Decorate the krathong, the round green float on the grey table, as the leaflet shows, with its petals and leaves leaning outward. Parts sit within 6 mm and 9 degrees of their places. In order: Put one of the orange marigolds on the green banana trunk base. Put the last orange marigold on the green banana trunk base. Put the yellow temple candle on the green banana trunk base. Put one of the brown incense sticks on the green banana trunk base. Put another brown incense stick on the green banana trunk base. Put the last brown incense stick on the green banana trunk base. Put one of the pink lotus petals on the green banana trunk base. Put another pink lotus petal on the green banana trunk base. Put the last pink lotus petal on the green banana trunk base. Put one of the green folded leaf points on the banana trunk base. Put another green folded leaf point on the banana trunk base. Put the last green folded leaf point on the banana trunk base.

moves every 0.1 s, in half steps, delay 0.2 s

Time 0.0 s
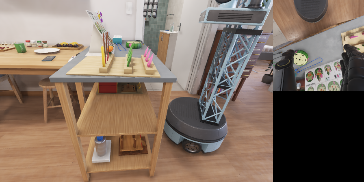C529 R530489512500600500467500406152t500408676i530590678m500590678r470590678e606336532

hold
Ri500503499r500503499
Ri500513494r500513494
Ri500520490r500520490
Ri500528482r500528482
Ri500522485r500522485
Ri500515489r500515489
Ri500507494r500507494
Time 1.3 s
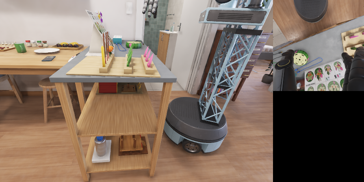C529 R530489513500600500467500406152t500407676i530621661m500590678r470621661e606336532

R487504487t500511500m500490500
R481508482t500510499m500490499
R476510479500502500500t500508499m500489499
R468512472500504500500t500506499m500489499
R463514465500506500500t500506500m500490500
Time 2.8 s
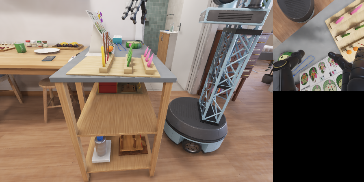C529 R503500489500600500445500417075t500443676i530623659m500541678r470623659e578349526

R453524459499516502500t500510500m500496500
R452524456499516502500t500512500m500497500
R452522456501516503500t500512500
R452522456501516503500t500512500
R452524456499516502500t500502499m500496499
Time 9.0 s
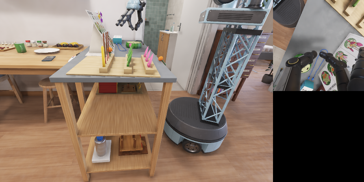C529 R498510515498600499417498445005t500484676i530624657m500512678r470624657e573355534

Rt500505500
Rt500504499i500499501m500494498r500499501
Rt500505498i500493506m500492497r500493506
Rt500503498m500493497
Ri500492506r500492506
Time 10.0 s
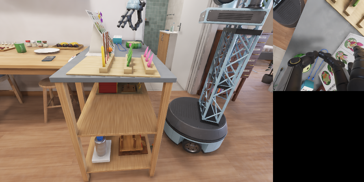C529 R498510515499600499417498445000t500488676i530612666m500508678r470612666e573355534

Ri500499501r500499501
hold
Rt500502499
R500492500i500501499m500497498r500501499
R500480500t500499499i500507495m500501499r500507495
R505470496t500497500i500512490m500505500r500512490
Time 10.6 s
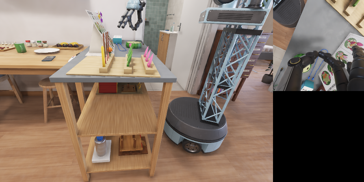C529 R498510515499600499417498445000t500488676i530611668m500508678r470611668e573355534

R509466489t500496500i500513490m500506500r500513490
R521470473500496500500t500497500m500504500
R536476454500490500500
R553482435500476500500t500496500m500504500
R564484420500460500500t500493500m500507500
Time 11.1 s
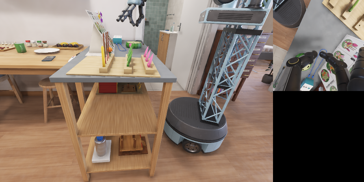C529 R501503511498600499418498443005t500485676i530625657m500513678r470625657e578351532

R571486408501448498500t500491500m500510500
R577486400501440498500t500489500m500510500
R580486395499434497500t500489500m500511500
R583486394498432499500t500488500m500511500
R583490394498434499500
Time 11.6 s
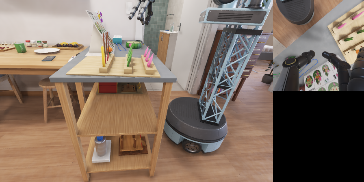C529 R518499489499600499448499415025t500475676i530625657m500523678r470625657e586345525

R584490393501434498500
R584492393501434498500
R583492394500434500500
R580492399498436499500
R575492403498442499500
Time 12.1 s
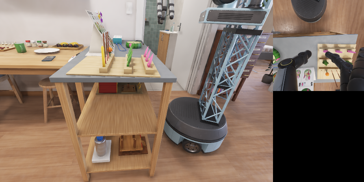C529 R539497461500600500505500400045t500465676i530625657m500533678r470625657e591341517

R564494415498454499500
R554494430498468499500
R542494449499480497500
R530496462499490497500
R519498475
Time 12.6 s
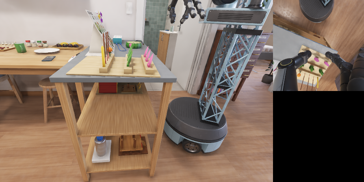C529 R554495441499600500544500410045t500465676i530625657m500533678r470625657e591341509

R513500485
R507498493500500500500
hold
hold
hold
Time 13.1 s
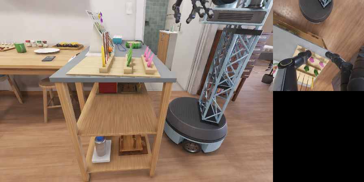C529 R559494434500600500548500412045t500465676i530625657m500533678r470625657e591341506

B499500500
B492500500
R500500500 B479500500
B465500500
B452500499
B443500499
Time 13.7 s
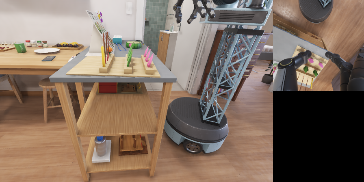C529 R560495434501600500548500412045t500465676i530625657m500533678r470625657e594341505

B437500499
B435500499
B436500499
B441500499
B450500500
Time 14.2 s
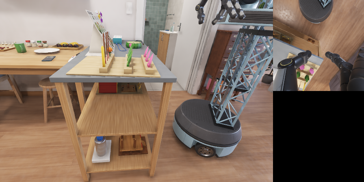C529 R589494424501600500548500412045t500465676i530625657m500533678r470625657e621341496

B462500500
B475500500
hold
hold
hold
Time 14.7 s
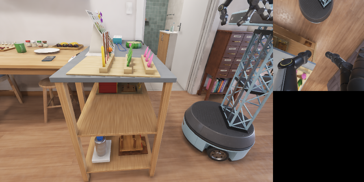C529 R611494416500600500547500412045t500465676i530625657m500533678r470625657e643341488

hold
hold
hold
hold
R500502500
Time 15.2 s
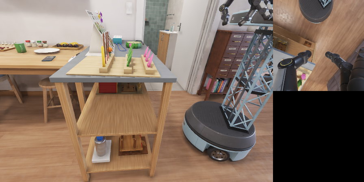C529 R611494416500600500547500412045t500465676i530625657m500533678r470625657e644341488

R500506500e500506500
R500512500e502514501
R500520500e502522501
R502526501e502528501
R500534500e500534500
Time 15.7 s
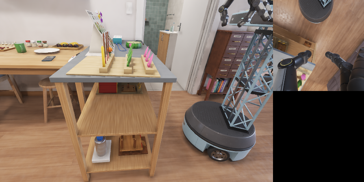C529 R611496416500600500547500412045t500465676i530625657m500533678r470625657e643343488

R500540500e500540500
R500546500e498544499
R502552501e495548497
R500554500e493548496
R500550500e495546497
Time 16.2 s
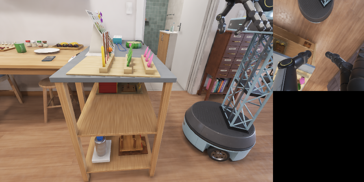C529 R611505416500600500547500412045t500465676i530625657m500533678r470625657e643352488

R500544500e500544500
R502540501e503542502
R502542501e502544501
R500544500e500544500
R500546500e500544500
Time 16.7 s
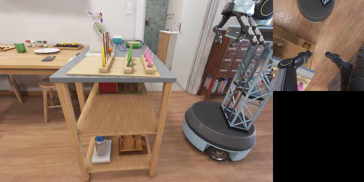C529 R611518416500600500547500412045t500465676i530625657m500533678r470625657e642364487

R500542500e502544501
R502542501e502544501
R499542502e502542501
R500546500e498544499
R500544500e500544500
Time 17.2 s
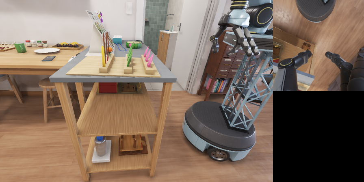C529 R611528416500600500547500412045t500465676i530625657m500533678r470625657e642375487

R500542500e502544501
R500544500e502544501
R500544500e500544500
R500544500e500544500
R502540501e502542501
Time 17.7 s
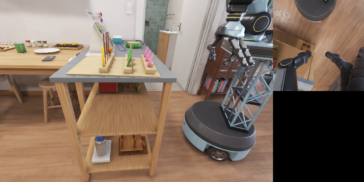C529 R611540416500600500547500412045t500465676i530625657m500533678r470625657e642386487

R502542501e502542501
R500544500e500544500
R500544500e500544500
R500542500e502544501
R500544500e500544500
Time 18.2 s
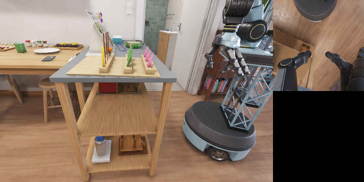C529 R611552416500600500547500412045t500465676i530625657m500533678r470625657e642398487

R500544500e500544500
R500544500e500544500
R502544501e500544500
R500546500e500544500
R500544500e500544500
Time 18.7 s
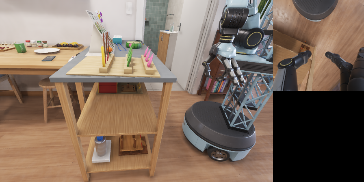C529 R611563416500600500547500412045t500465676i530625657m500533678r470625657e642409487

R500542500e502544501
R499544502e502544501
R499546502e500546500
R500544500e500544500
R500544500e500544500
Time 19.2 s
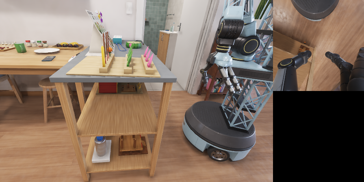C529 R611574416500600500547500412045t500465676i530625657m500533678r470625657e642420487

R500542500e502544501
R500544500e500544500
R502542501e500544500
R500540500e502542501
R500534500e507540504
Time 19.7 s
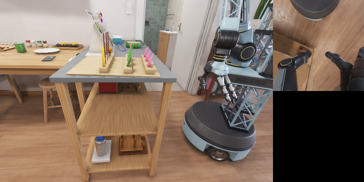C529 R611586416500600500547500412045t500465676i530625657m500533678r470625657e642432487

R500526500e509532504
R500518500e505522503
R500510500e500512500
R500506500
hold
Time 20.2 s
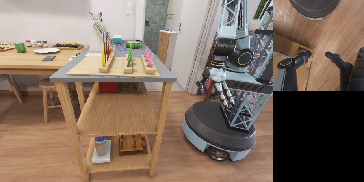C529 R611594416500600500547500412045t500465676i530625657m500533678r470625657e644441488

hold
hold
R500504500
R500514500e500514500
R500528500e502530501
R502542501e502542501
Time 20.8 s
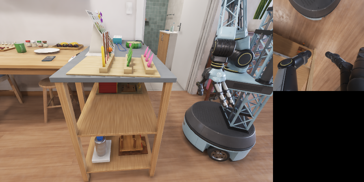C529 R611595416500600500547500412045t500465676i530625657m500533678r470625657e643441488

R500552500e495548497
R500556500e493550496
R500554500e495548497
R502546501e500544500
R500542500e500544500
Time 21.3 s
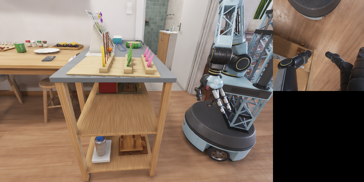C529 R611604416501600500547500412045t500465676i530625657m500533678r470625657e642452487

R500542500e502544501
R500544500e500544500
R500544500e500544500
R500542500e502542501
R500542500e502544501
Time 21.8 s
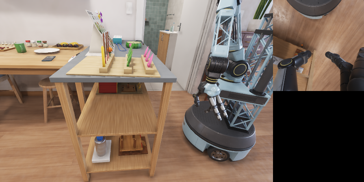C529 R611617416500600500547500412045t500465676i530625657m500533678r470625657e642463487

R499542502e502544501
R499538502e505542503
R500526500e508532506
hold
hold
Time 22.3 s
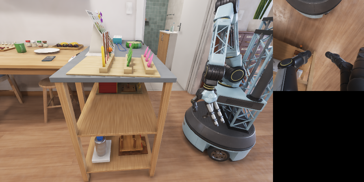C529 R611628416501600500547500412045t500465676i530625657m500533678r470625657e643474487

hold
hold
hold
R500514500
R497528501500502500500t500501500
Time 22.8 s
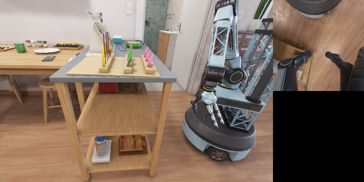C529 R611629416500600500547500412045t500465676i530625657m500533678r470625657e643476488

R491550499501510498500
R482566498502518497500
R473578497503534492500
R468578498502550489500
R466576501502562487500
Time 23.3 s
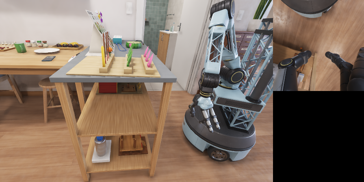C529 R608641416503600501539500408045t500465676i530625657m500533678r470625657e636481484

R463574502502568487500
R461570505500572486500
R461570508497572486500
R460568509493572486500
R460568509492570487500
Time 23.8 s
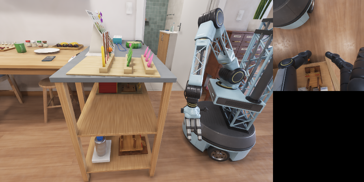C529 R599659416515599497482500402044t500465676i530625657m500533678r470625657e618495477

R461568515492570487500
R463568516489572488500
R463568519487572491500
R462568520486572493500
R464568522484572494500
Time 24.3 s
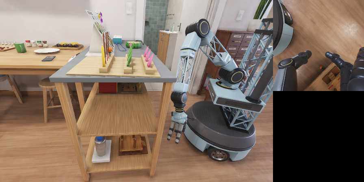C529 R589677419519596478426499432044t500465676i530625657m500533678r470625657e603510484

R466568525483572496500
R469566525482572498500
R469566528483572500500
R471566529483572503500
R473564530482572505500
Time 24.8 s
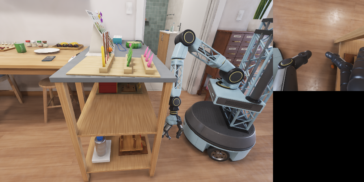C529 R580695424503591458401499490044t500465676i530625657m500533678r470625657e592527500

R473564530484570506500
R474562531484570509500e479624589
R477560530486570510500e481616560
R478560533487570513500e481610528
R479560532488568514500e480604501
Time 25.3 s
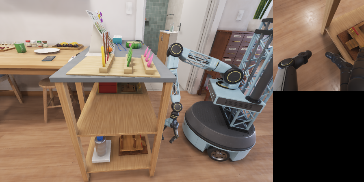C529 R572712432471584455414498551044t500465676i530625657m500533678r470625657e584553523

R479560532490568515500
R479560534493570517500
R480562537496570517500
R480564540497562515500
R478562543498552513500
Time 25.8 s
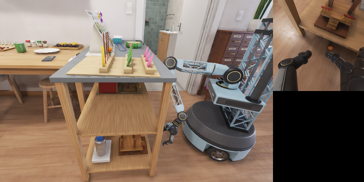C529 R567726440443577472453497588044t500465676i530625657m500533678r470625657e581582527

R478556540499536512500
R480546533500520507500
R481534521
R480524508501502503500
R482516502
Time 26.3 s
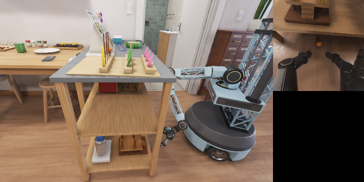C529 R561741451430571496491497600044t500465676i530625657m500533678r470625657e582608528

R488512499
R493506500
hold
hold
hold
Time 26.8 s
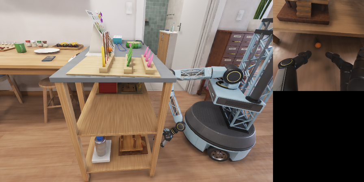C529 R558745452429571497492496600044t500465676i530625657m500533678r470625657e583611527

hold
R488510499
R479522498500498500500t500503499i500499501m500495499r500499501
R469532499500496500500t500501500i500499500m500499500r500499500
R468534498500494500500t500502500m500496500
R467534499t500500501i500501499m500501501r500501499
R472530498501496498500i500505496r500505496
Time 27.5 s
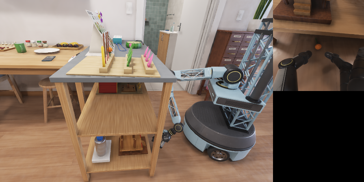C529 R553750452429570496490496599041t500467675i530623659m500531678r470623659e583612526

R479522498t500499500i500505496r500505496
R486512500500498500500m500501500
R492506502
R497502501
hold
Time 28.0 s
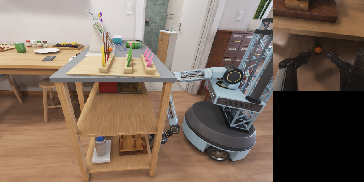C529 R547756452430571494487496599042t500466676i530624657m500531678r470624657e583616524

R500500500
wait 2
R493506500
R487514498
R482520498500498500500
R479522498
R481520499
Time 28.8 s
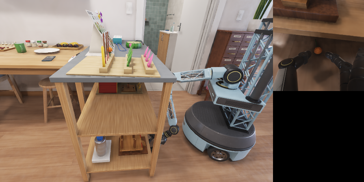C529 R545757452430571494487496599042t500466676i530624658m500532678r470624658e583617524

R484516499
R489510498
R493506500
hold
R497502501
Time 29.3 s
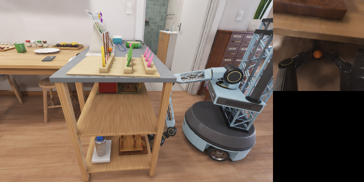C529 R541762452430571493487496599042t500466676i530623658m500532678r470624658e584620522

hold
Rt500503501m500496500r500501499
Rt500504501m500495500
Rm500495500
Rt500505500m500495500
Rt500506500m500495500
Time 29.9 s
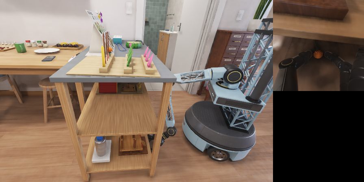C529 R541762451430571493486496599038t500468676i530623658m500529678r470623659e584620523

Rt500506500m500495500
Rt500506500m500495500
Rt500507499m500495500
Rt500503499i500501499m500498500
Rt500505498i500500499m500494498r500501499
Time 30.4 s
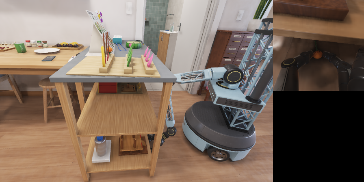C529 R541762451430571493486497599028t500471677i530623658m500523678r470623659e584620523

Rt500508497i500497503m500490496r500497502
Rt500510497i500493506m500488495r500493506
Ri500492506r500491507
Ri500491507r500492506
Ri500493505r500492506
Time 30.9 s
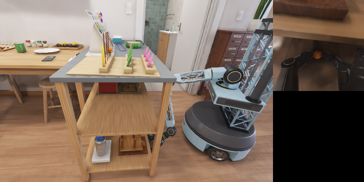C529 R541762451430571493486496599025t500472676i530619662m500521678r470619662e584620523

Ri500493505r500492506
Ri500496503
R502502501
R503498499
R508492498
